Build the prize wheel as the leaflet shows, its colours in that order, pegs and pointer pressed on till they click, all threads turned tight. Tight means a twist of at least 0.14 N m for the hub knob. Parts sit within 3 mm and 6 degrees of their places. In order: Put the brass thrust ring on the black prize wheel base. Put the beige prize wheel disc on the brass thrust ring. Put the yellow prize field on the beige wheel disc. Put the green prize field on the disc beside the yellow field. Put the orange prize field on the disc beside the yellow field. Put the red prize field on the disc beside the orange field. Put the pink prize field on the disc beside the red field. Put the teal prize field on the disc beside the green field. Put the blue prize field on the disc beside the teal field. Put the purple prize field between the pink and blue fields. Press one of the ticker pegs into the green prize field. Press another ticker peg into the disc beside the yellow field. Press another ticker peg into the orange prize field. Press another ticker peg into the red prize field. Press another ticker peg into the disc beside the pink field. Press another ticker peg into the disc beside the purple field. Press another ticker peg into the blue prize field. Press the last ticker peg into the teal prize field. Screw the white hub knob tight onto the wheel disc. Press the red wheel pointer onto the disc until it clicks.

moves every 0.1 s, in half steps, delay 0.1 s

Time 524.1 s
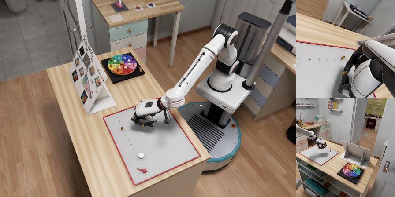C549 R507798458493600501402493518000t524550654i526578656m509564589r486561580l469559572e609690523

R477496608500488500500
R480496604500488500500
R480498604500488500500
R480498606502488502500
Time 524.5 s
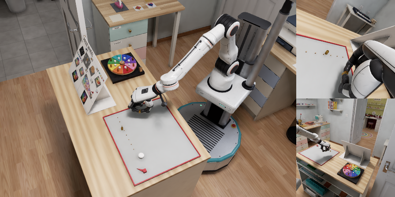C549 R502797481494600500401494508000t524550654i526578656m509564589r486561580l469559572e613684536

R480498606502488502500
R482498604500488500500
R480496602500488500500
R481496600502490500500
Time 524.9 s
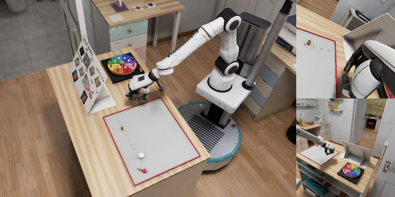C549 R498798504494600500400494498000t524550654i526578656m509564589r486561580l469559572e616682545

R483498584502492500500
R488500571500492500500
R489498563500492500500
R487496561502492502500
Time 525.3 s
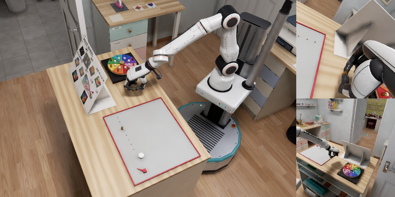C549 R494798523494600499401494490000t524550654i526578656m509564589r486561580l469559572e616681550

R487498561502494502500
R489500561502494500500
R489500563502492500500
R488498567500492500500
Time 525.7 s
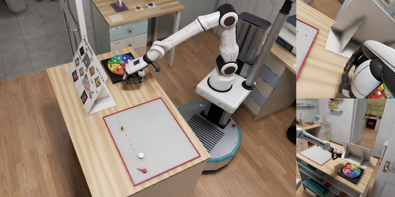C549 R491798538494600499402493484000t524550654i526578656m509564589r486561580l469559572e614682554

R487498575500492500500
R486498583500490500500
R482500590500488500500
R480500602502488502500
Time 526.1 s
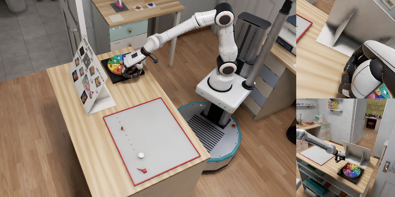C549 R488798552494600498403494478000t524550654i526578656m509564589r486561580l469559572e611683558

R480500604502488502500
R482498604500488500500
R482498604500488500500
R480500602502488500500
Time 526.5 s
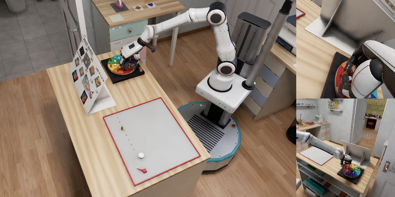C549 R483798575494600497405493469000t524550654i526578656m509564589r486561580l469559572e604686566

R480500604502488500500
R480500604500488500500
R483500597500488500500
R485502587502488500500
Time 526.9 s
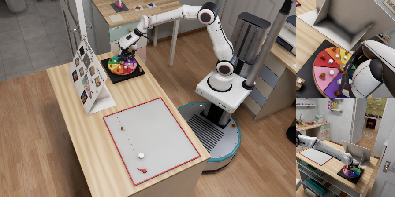C549 R478798598494600497409493459000t524550654i526578656m509564589r486561580l469559572e595693577

R490514557502490500500
R495524532500494500500
R498518512
R500504500502500502500
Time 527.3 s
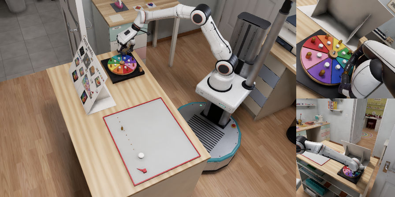C549 R475802612495600496412494452000t524550654i526578656m509564589r486561580l469559572e588701586

Rt503512495i502489495
R502496498
hold
hold
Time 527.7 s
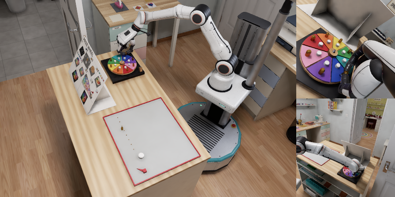C549 R475802612494600497413493452000t525550654i526578656m509564589r486561580l469559572e588701586

R503498496
R503498494
hold
hold
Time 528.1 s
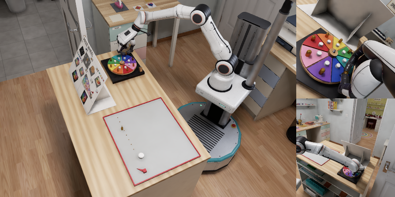C549 R476801612494600497413493452000t525550654i526578657m509564589r486561580l469559572e589701586

hold
R502500498
R505502497
R503504496
R502504498
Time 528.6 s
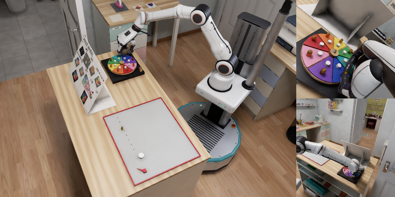C549 R476802611494600497412493452000t525550654i526578657m509564589r486561580l469559572e589701586

R500506498
R498504500
R500504500
R502504498
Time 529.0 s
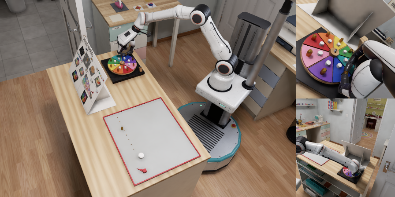C549 R475803611494600497413493452000t525550654i526578657m509564589r486561580l469559572e588701586

R502504498
hold
hold
R502508498
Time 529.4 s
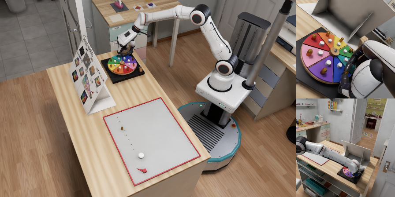C549 R476804611494600497412493452000t525550654i526578657m509564589r486561580l469559572e588701586

R504516499
R504520499
R502522498
R502520498
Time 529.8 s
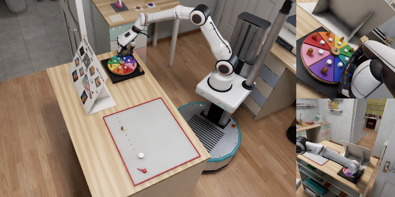C549 R476805611493600497413493452000t525550653i526578656m509564589r486561580l469559572e587702586

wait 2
R504510499t501509497i501492496
R504506499t500503499i500497499
Rt500499500i500501500
R502504498t500498500
R502502498t501498500i500501500
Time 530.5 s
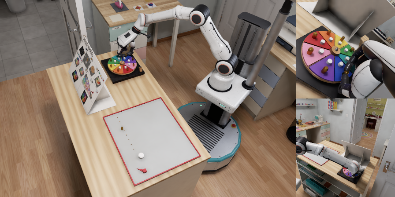C549 R476806611494600497413493452002t525549653i526580656m509564589r486561580l469559572e587702586

R502494498t501497500i500502500
R502474498t500494500i499507500m500499503r500499502l500499502
R503458492500498500500t499489502i498515500m500499508r500498506l500500504
R509460459t499492501i499512500m500497510r500498505l500498505
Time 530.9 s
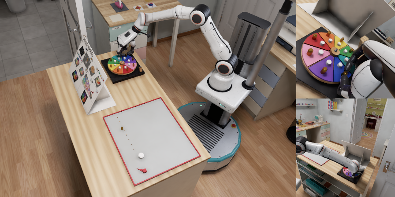C549 R476801611494600497413493452011t525543654i525587656m509563592r486560582l468559574e589700585

R516476422500498500500t499497501i499506500m500498510r500498509l501497508
R521488400500496500500m499500508
R523494392m499501506r500499507l501500504
R519498392500496498500r500500503l501500502
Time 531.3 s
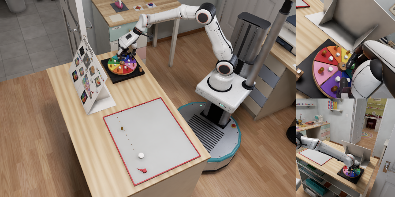C549 R479798594494600497414493450017t524539655i524593656m509561603r486558590l469556582e593694578

R517498393498496498500r500500503l501500502
R517498391498496500500
R515498393498496500500l500499502
R513498393498496500500
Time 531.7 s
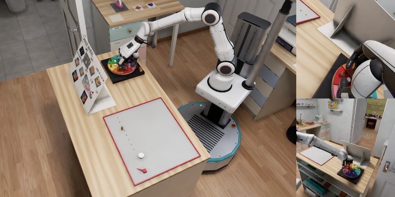C549 R483798568494600497415494448017t524539655i524594656m508562605r486558594l470556584e600688567

R511498390498496500500
R511496392500496500500
R507496390500496502500
R505498389498496502500
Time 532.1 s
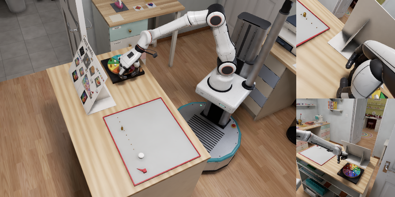C549 R485798546495600497416494446017t524539655i524594656m508562605r486558594l469555585e603686561

R505498391498496500500
R502498393498496500500
R499498390498496502500
R496498394498496502500
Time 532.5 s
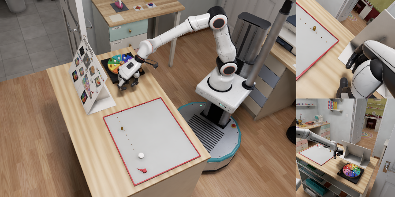C549 R485798519495600496418494443017t524539655i524594656m508562605r486558594l469555585e602686552

R494496391
R494498391498496502500
R492496393
R488498392500496502500
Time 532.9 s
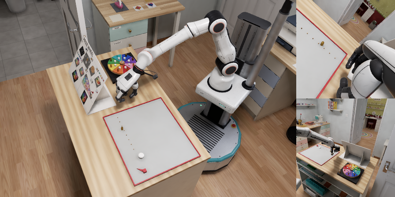C549 R484798498495600496419494441017t524539655i524594656m508562605r486558594l469555585e600688547

R486496394500496502500
R484498392498496502500
R482502393
R484516408498496502500
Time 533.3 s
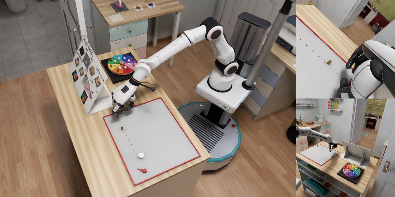C549 R480799472495600497421494439017t524539655i524594656m508562605r486558594l469555585e592694535

R487530421
R492542452498498502500
R498544479
R498526500
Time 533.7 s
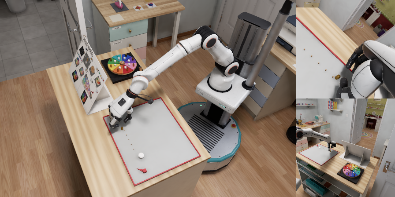C549 R478807460496600497422494437017t524539655i524594656m508562605r486558594l469555585e587701529

hold
hold
hold
hold
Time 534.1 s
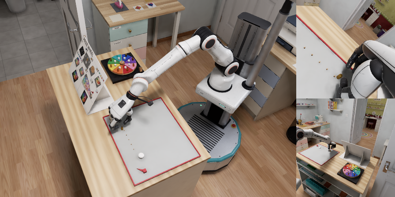C549 R477808460495600496422493437017t524539655i524594656m508562605r486558594l469555585e586701529

hold
R502498502
hold
R502498502
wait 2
R502508498t500503500i500498500
R505518497t500505500i500496500
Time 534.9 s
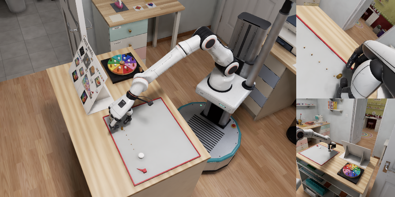C549 R477808460495600496422493437017t524539655i524594656m508562605r486558594l469555585e586701529

R505524497
R502524498i500495500
R502520500t500502500i500495500
R502510502
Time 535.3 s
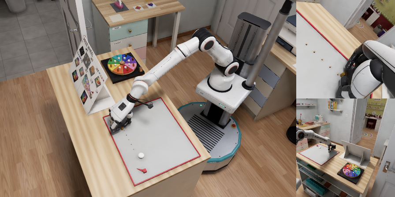C549 R478814459495600496422494437010t524544655i525590657m509562605r486558594l469555585e585703528

R502502502t500502500i500495500
Rt500503500i500495500
Ri501495500
Rt500503500i501494500
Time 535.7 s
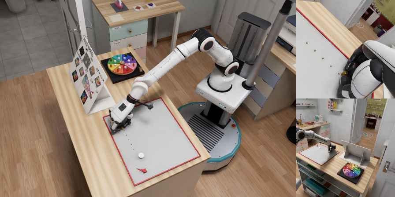C549 R478815459495600496422493437005t524547655i525585657m509561605r486558594l469555585e584703528

Rt500503500i501494500
Rt500504500i500494500
Rt500499500i500499499
Rt501504498i501495497m500500499r500500498l501501498
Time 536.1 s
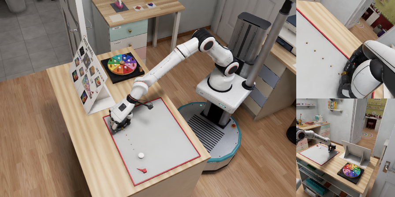C549 R478815459495600496422493437000t524549655i526580658m509561605r486558594l469555585e584703528

Rt502508495i502491494m500500496r500500496l501501496
Rt502512494i502488493m500500495r500500496
Ri502489494m500500495r500500496l501501496
Rt501512495i502488494m500500496r500500496l501501496
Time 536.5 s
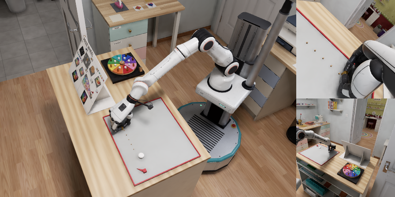C549 R478815459495600496422493437000t525550654i526578656m509562600r486558590l470556581e584703528

Ri502489495m500500496r500500496
Rm500500496r500501496l500501497
Rt502510496i502490495m500500496r499501496l500501497
Rt501506498i501494497m500500496r499501496l500501497
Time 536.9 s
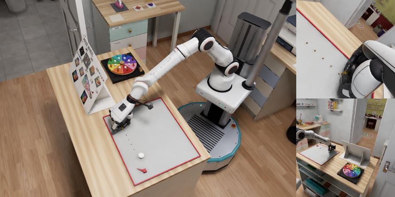C549 R478815459495600496422493437000t524550654i526578656m509562596r486558586l470558577e584703528

Rt501505498i501495498m500500496r499501496l500501497
R502496500m500501496r500501496l500501497
R502492500r500501497
R502486500m500502498r500502498
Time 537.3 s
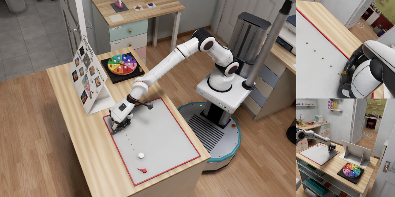C549 R478815459495600496422493437000t524550654i526579657m509563590r486559580l469559573e584703528

R502478502
R502470502
R501458504
R502450511
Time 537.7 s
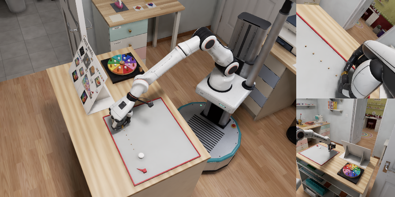C549 R478810459495600496422493437000t524550654i526579657m509564589r486560580l469559572e586701528

R504442537
R505442566
R507454588t501506498i501494497
R509474601t501507497i501493496
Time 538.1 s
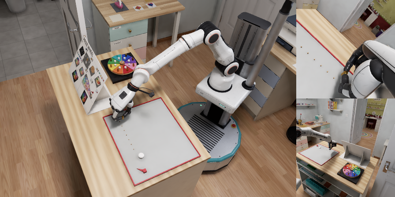C549 R478798469494600495422492438000t524550654i526579657m509564589r486560580l469559572e591696534

R509490609t501509497i501492496
R507498609t502510496i502490495
R506502609t502511495i502489494
R503500610t502512495i502488494
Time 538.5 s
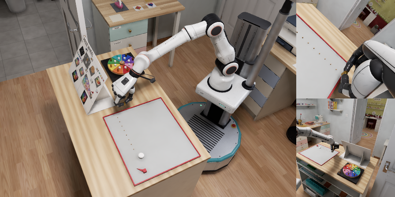C549 R480796493494600495422492437000t524550654i526579657m509564589r486560580l469559572e596690543

R499500611
R497500613
R495502611
R493500610
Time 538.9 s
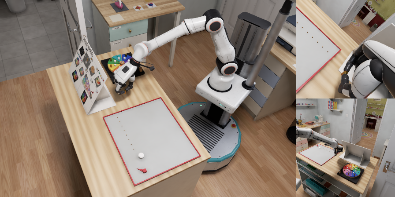C549 R479796517494600495422492437000t524550654i526578657m509564589r486560580l469559572e598689551

R491500610
R490500606
R487500609
R483500607
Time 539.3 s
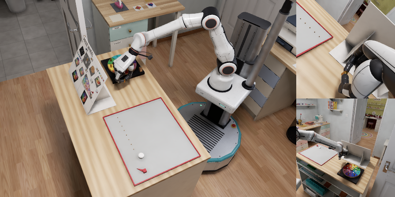C549 R477796541495600495422493437000t524550654i526578657m509564589r486560580l469559572e596690559

R482500604
R482500604
R480498606502500500500
R478498606
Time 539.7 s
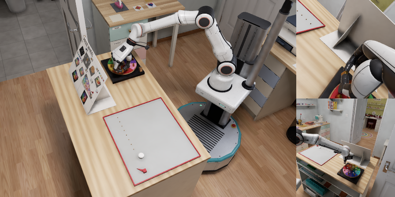C549 R472796564495600495423493437000t524550654i526578657m509564589r486560580l469559572e591694567

R474498603
R474500601
R474500601
R472500601
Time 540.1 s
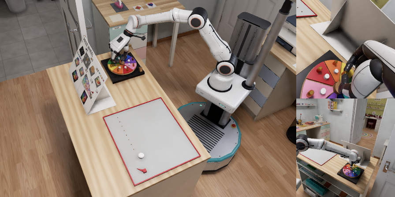C549 R465796590495600495423493437000t524550654i526578657m509564589r486560580l469559572e582704580

R471500596
R473506585
R482518558
R491530531
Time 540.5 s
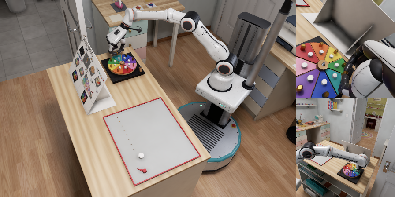C549 R460797607495600495422493437000t524550654i526578657m509564589r486560580l469559572e576714588

R499522508
Rt501510496i502490495r500501499
R502496498t501509496i502491495
Rt501505498i501495497m500500499
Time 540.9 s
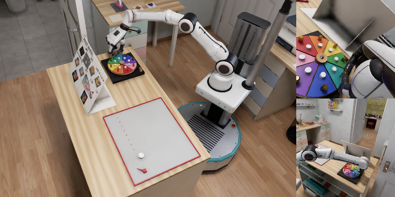C549 R459801609495600495422493437000t524550654i526578657m509564589r486561579l469559572e574718590

hold
hold
hold
R503498496
